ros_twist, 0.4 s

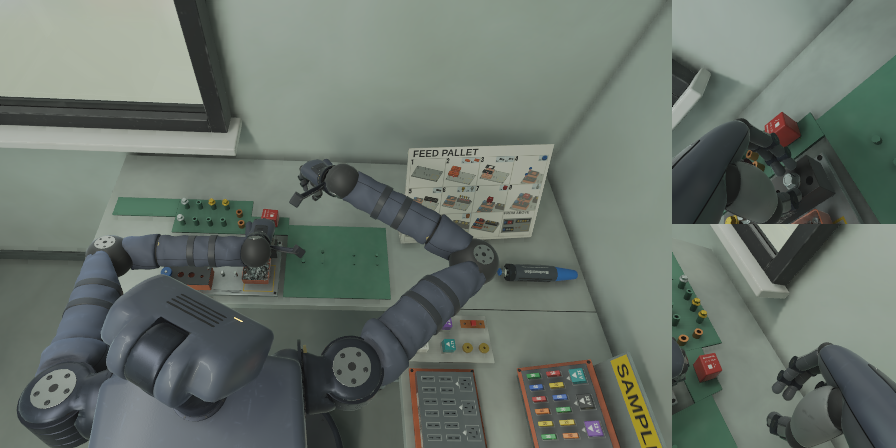R 560 -200 228, 14 1 -99, 91 40 14, 19, tips 15 30 124, 24 64 125, 6 64 126, -10 40 66, -21 39 60. L 513 -68 61, 14 8 -99, -98 13 -13, 20, tips 15 -29 125, 24 -64 126, 7 -64 125, -10 -41 63, -22 -40 56. Camera -82 -153 1062, 54 -10 -84, -11 -99 5

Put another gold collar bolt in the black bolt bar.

right_twist: {linear: {x: 0.026, y: 0.055, z: -0.032}, angular: {x: 0.01, y: 0.00, z: 0.00}}
right_gripper: {position: 0.023}
right_thumb: {thumb_x: 0.000, thumb_y: -0.005, thumb_z: 0.000}
right_index: {index_x: 0.000, index_y: 0.009, index_z: 0.000}
right_middle: {middle_x: 0.000, middle_y: 0.005, middle_z: -0.002}
right_ring: {ring_x: 0.000, ring_y: 0.000, ring_z: 0.000}
right_little: {little_x: 0.000, little_y: 0.000, little_z: 0.000}
left_twist: {linear: {x: 0.015, y: 0.084, z: 0.082}, angular: {x: 0.00, y: 0.00, z: 0.00}}
left_gripper: {position: 0.020}
left_thumb: {thumb_x: 0.000, thumb_y: 0.000, thumb_z: 0.000}
left_index: {index_x: 0.000, index_y: 0.000, index_z: 0.000}
left_middle: {middle_x: 0.000, middle_y: 0.000, middle_z: 0.000}
left_ring: {ring_x: 0.000, ring_y: 0.000, ring_z: 0.004}
left_little: {little_x: 0.001, little_y: 0.002, little_z: 0.007}
